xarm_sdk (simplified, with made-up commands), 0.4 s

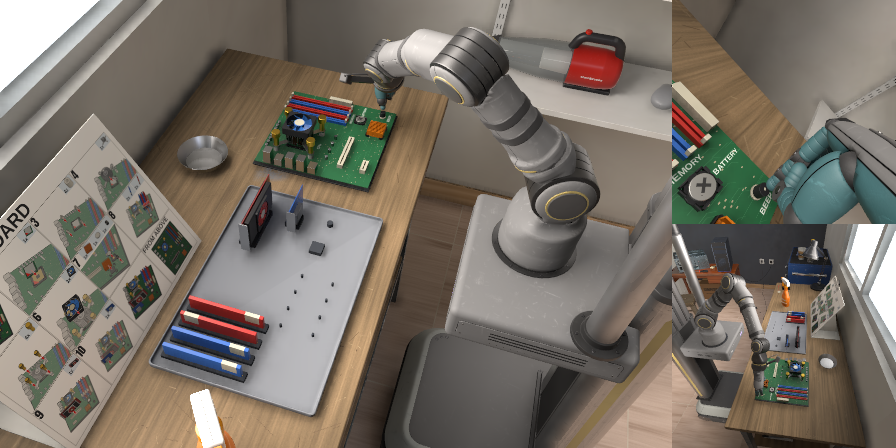R 416 -292 47, -1 0 -100, 1 -100 0, 0, tips 17 37 68, 14 40 105, 5 37 62. Base. Camera 207 797 926, 18 -63 -76, -95 -31 3
arm.set_servo_cartesian([415.9, -292.4, 47.3, 179.9, 0.4, 0.4])
arm.set_gripper_position(0)
arm.move_thumb(17.4, 37.0, 67.8)
arm.move_index(14.5, 40.1, 104.6)
arm.move_middle(5.2, 36.9, 62.3)
base.move(0.0, 0.0, 0.0)

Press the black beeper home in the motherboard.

arm.set_servo_cartesian([415.8, -291.9, 35.5, 180.3, 0.1, 0.4])
arm.move_thumb(17.3, 37.2, 67.9)
arm.move_index(14.4, 39.7, 104.7)
arm.move_middle(5.2, 36.9, 62.2)
